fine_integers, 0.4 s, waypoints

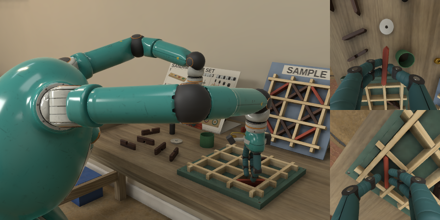R 603 -285 836, 2 4 -100, 25 97 5, 16, tips 0 -17 145, 12 16 146, -12 16 146. L 551 72 899, 0 0 -100, 92 39 0, 6, tips 0 12 145, 12 -11 146, -12 -11 146. Base. Camera 70 -1132 1320, 28 92 -28, 96 -29 0
60283,-28544,83585,3958,30985,678,1560,0,-1716,14466,1151,1554,14622,-1152,1555,14649,55105,7246,89865,17322,26209,-33,574,0,1166,14465,1152,-1108,14639,-1152,-1129,14598,0,0,0

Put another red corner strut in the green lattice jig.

59917,-29761,83273,4154,31126,144,1772,0,-1816,14566,1152,1643,14621,-1151,1696,14650,54034,-3769,88994,21807,23034,-93,0,0,-1197,13202,1152,892,13734,-1152,858,13605,8,24,2
